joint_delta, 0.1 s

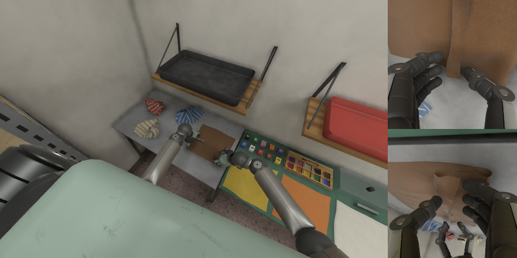R joints 20 16 -47 79 -34 -41 -89, 520 25 36, 32 41 -85, -95 20 -26, 30, tips 0 -25 145, 23 23 146, 0 23 147, -23 23 147. L joints 5 1 0 82 -9 -65 1, 575 223 30, 37 -4 -93, -92 13 -37, 30, tips 0 25 145, 23 -23 147, 0 -23 146, -23 -23 147. Torso joints 869. Base. Head 23 54. Camera 122 28 845, 53 23 -81, 39 -92 0

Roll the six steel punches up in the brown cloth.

R512494500475500511494499t500500500i500500500m500500500r500500500 L515501497479503508500501t500500500i500500500m500500500r500500500 B500500500 E499500
